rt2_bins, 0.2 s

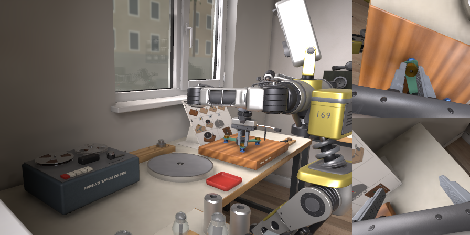R 548 -404 952, 54 -14 -83, -24 -97 0, 110. L 307 21 813, 0 0 -100, 96 28 0, 22. Base. Camera -435 1052 1172, 76 -62 -19, -63 -77 1

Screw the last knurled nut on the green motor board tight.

0 128 128 128 128 128 128 0 128 128 128 128 128 128 168 128 128 128
